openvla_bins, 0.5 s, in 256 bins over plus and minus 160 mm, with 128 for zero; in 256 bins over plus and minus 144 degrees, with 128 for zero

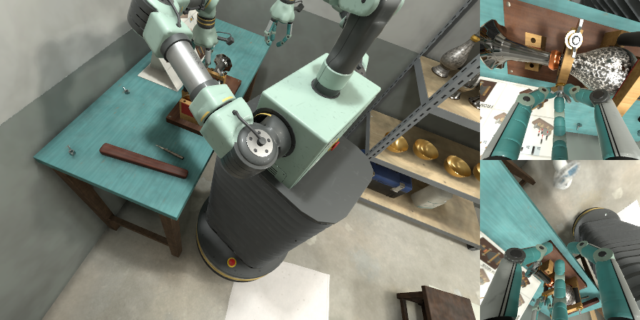R 136 -482 937, -18 53 83, 10 85 -52, 28, tips 0 -22 147, 19 11 147, -19 11 147. L -142 -374 897, -19 53 83, 38 81 -44, 12, tips 0 15 147, 7 -11 148, -11 -7 145. Base. Camera 1522, 18 -53 -83

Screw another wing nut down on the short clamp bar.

128 128 128 128 128 128 50 128 128 128 128 128 128 128 128 128 130 122 118 132 116 110 49 128 134 128 138 125 127 122 125 129 128 128 128
